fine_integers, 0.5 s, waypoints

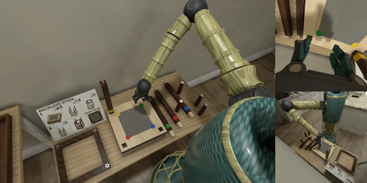R 610 -247 240, 22 -15 -96, 51 86 -2, 68. Base. Camera 277 292 1181, 33 -50 -80, -83 -56 1
61005,-24742,23970,7579,27820,-1334,6787,0,0,0

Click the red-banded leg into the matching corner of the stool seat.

52120,-35571,17391,8925,33276,1039,6787,-2,0,-4
